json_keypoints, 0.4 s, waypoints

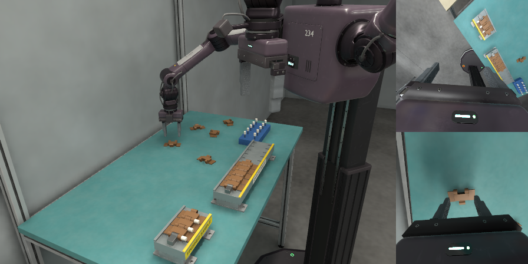R 425 -551 57, 0 1 -100, -89 46 0, 58. L 438 264 481, 0 0 -100, 0 -100 0, 110. Base. Camera 765 810 684, -30 -86 -41, -94 34 -3
{"right": {"points": [424.4, -552.1, 177.0, 459.5, -569.2, 57.0, 390.0, -533.5, 57.0]}, "left": {"points": [437.8, 264.1, 601.4, 437.6, 199.1, 481.4, 437.6, 329.1, 481.4]}, "base": [0.0, 0.0, 0.000]}

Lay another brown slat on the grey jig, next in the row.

{"right": {"points": [429.7, -542.4, 143.2, 465.3, -560.0, 23.4, 395.5, -524.9, 22.9]}, "left": {"points": [438.2, 264.3, 601.2, 438.0, 199.1, 481.3, 438.0, 329.1, 481.1]}, "base": [0.0, -0.1, 0.000]}
